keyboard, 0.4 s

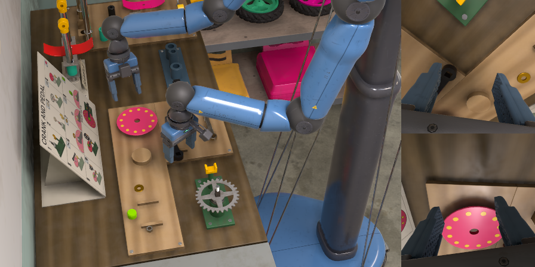R -247 1399 1582, 9 98 -19, 91 0 42, 68. L -72 1361 1294, -4 100 9, -74 3 -67, 68. Base. Camera 2295, -1 71 71, 100 1 0

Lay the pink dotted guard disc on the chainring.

R> a1 f9 s7 q2 L> a53 f25 w71 i2 e7 j2
